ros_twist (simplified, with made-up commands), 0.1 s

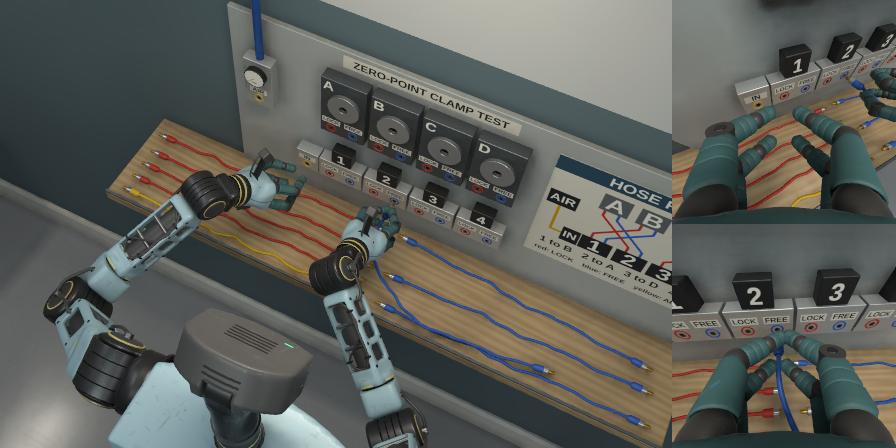R 621 22 146, 91 -7 -42, -8 -100 -1, 0, tips 19 -3 130, 19 5 132, -19 2 131, -19 -15 131. L 600 216 174, 76 -37 -54, -43 -90 0, 16, tips 19 16 131, 19 -16 131, -19 -16 131, -19 17 131. Base. Camera -235 -261 1559, 48 22 -85, 44 -90 2

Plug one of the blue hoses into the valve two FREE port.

right_twist: {linear: {x: 0.021, y: 0.000, z: 0.000}, angular: {x: 0.00, y: 0.00, z: 0.00}}
right_gripper: {position: 0.000}
right_thumb: {thumb_x: 0.000, thumb_y: 0.000, thumb_z: 0.000}
right_index: {index_x: 0.000, index_y: 0.000, index_z: 0.000}
right_middle: {middle_x: 0.000, middle_y: 0.000, middle_z: 0.000}
right_ring: {ring_x: 0.000, ring_y: 0.000, ring_z: 0.000}
left_twist: {linear: {x: 0.000, y: 0.000, z: 0.000}, angular: {x: 0.00, y: 0.00, z: 0.00}}
left_gripper: {position: 0.017}
left_thumb: {thumb_x: 0.000, thumb_y: 0.000, thumb_z: 0.000}
left_index: {index_x: 0.000, index_y: 0.000, index_z: 0.000}
left_middle: {middle_x: 0.000, middle_y: 0.000, middle_z: 0.000}
left_ring: {ring_x: 0.000, ring_y: 0.000, ring_z: 0.000}
cmd_vel: {linear: {x: 0.000, y: 0.000}, angular: {z: 0.00}}
